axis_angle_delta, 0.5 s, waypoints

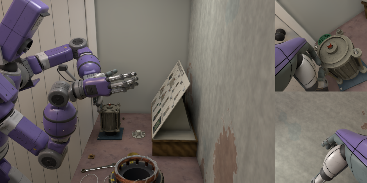R 545 -237 489, 83 53 18, 52 -85 10, 96, tips 15 -12 123, 21 106 124, 4 106 125, -13 107 122. L 427 191 165, 0 0 -100, -7 -100 0, 5, tips 18 -32 106, 18 -62 108, 7 -43 74, -10 -40 66. Base. Camera 525 -1099 747, 7 93 -35, 100 -8 0

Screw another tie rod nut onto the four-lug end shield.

right position: 0.0 0.0 0.0; rotation: -0.47 -0.88 0.08 0.2; thumb: 0.0 0.0 0.0
left position: 0.1 0.0 -0.3; rotation: 0.02 0.02 -1.00 1.0; gripper: 0.2; thumb: 0.0 -0.1 -0.1; index: 0.1 0.5 -0.1; middle: 0.0 0.0 -0.1; ring: 0.0 -0.1 0.0
base: 0.0 0.0 0.0
